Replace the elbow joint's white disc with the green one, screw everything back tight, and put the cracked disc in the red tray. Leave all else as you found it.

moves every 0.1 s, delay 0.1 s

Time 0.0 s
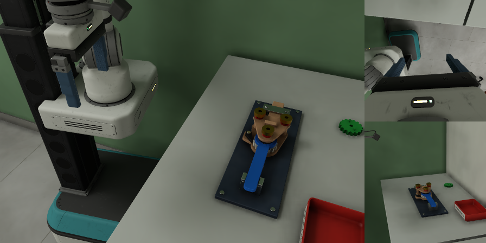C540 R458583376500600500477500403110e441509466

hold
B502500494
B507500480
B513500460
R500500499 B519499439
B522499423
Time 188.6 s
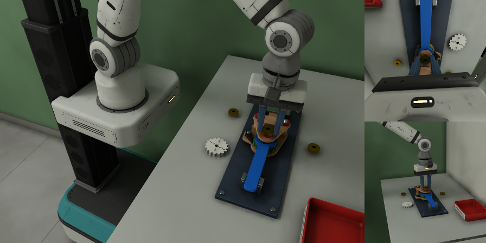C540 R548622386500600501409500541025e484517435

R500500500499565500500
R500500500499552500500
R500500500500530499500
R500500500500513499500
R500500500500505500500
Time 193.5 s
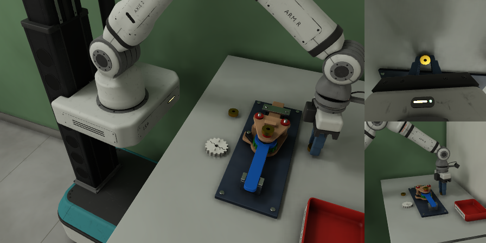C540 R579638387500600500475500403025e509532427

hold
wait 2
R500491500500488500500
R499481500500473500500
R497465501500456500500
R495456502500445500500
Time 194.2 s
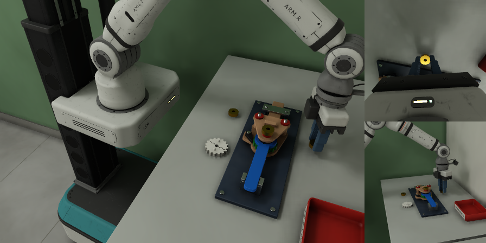C540 R578631387500600500508500400025e506530429

R491459504500438500500
R487471507500436501500
R481486509500435501500
R478495511500435501500
R475499511500436500500
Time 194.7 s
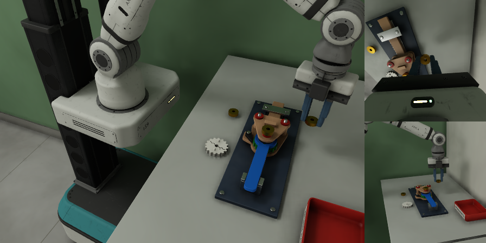C540 R571619391500600500592500462025e497522434

R476500511500436500500
R479500510500436500500
R483500508500438501500
R489499505500448501500
R493500503500461500500
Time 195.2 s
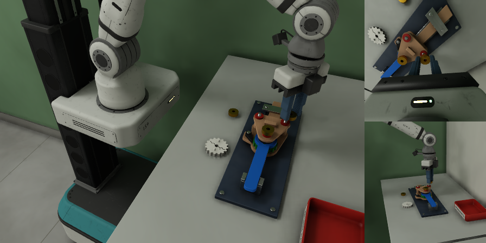C540 R562619395500600500583500555025e490518437

R497500501500479500500
R499500501500492500500
hold
hold
hold
R500501500
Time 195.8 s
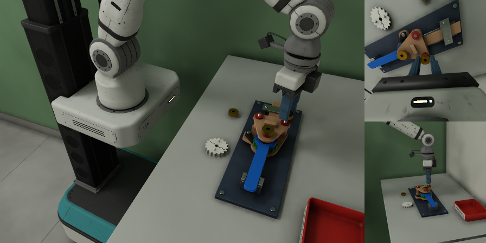C540 R561619396500600500566500575025e489518438

R500502500
R500504500
R500505500500504500500
R500504500500524500500
R500502500500547500500
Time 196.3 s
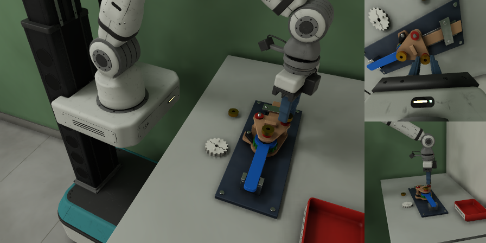C540 R561621395500600500569500572025e490518438

R500500500500561500500
R500500500500565500500
R500500500500565500500
R500500500500564500500
R500500500500564499500
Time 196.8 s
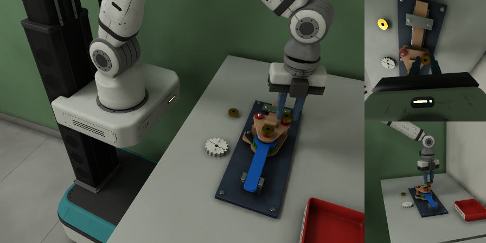C540 R561621396500600500597500476025e490518437

R500500500500565499500
R500500499500565500500
R500500499500565500500
R500500499499564500500
R500500499499564500500
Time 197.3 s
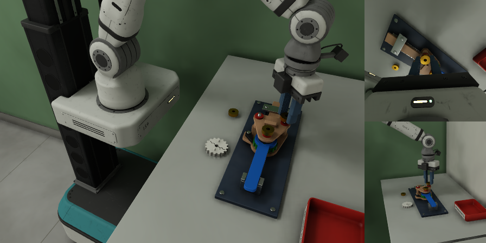C540 R561621395500600501520501402025e490518437

R499500499499564500500
R499500499499565499500
R499500500499565500500
R499500500500565500500
R499500500500564500500
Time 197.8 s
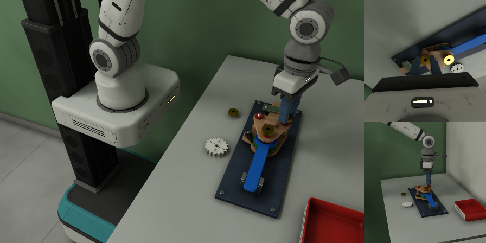C540 R561621395500600500421500439025e490518437

R499500500500564500500
R499500500500564500500
R499500500500565500500
R499499500500565500500
R499499501500565500500
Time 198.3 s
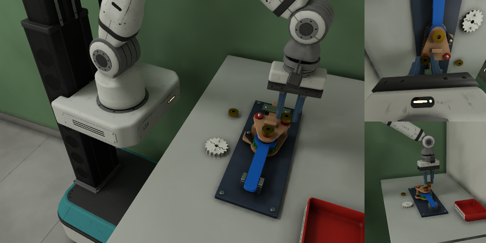C540 R561621395500600500416500554025e490518437

R499498501500564500500
R500498501500564500500
R500497501500565500500
R500497501500562500500
R500497501499545500500
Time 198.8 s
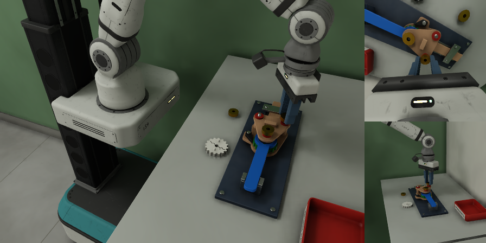C540 R561621395500600501510499599025e490518437

R500497501499525500500
R500496500500510500500
hold
hold
R500497500500500500510
R500497500500500500509
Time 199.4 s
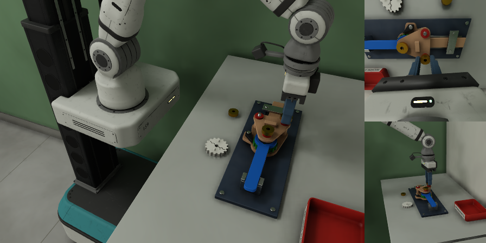C540 R561621395500600500533500594025e490518437

hold
hold
R499500501500496500500
R499501501500475500500
R499500500500452500500
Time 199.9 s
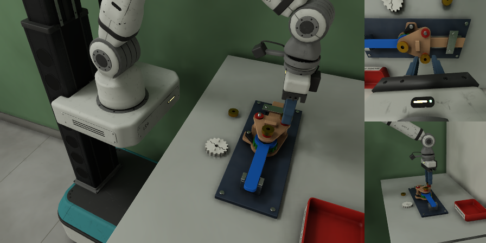C540 R561620396500600500521500598034e489518438

R500500500500439500500
R500500500500436500500
R500500500500435500500
R500500500500435500500
R500500500500436500500
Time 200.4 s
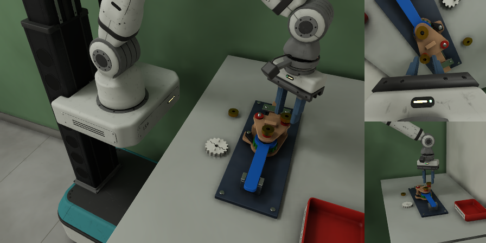C540 R561620395500600500431500572034e489518438

R500500500500436501500
R500500500500436501500
R500500500500435500500
R500500500500435500500
R500500499500436500500
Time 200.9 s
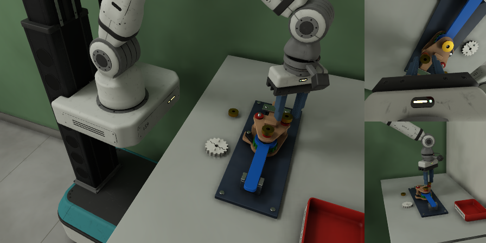C540 R561620396500600500409500459034e489518438

R500501500500436500500
R500500500500436500500
R500499500500435500500
R500500500500435501500
R500501500500436501500
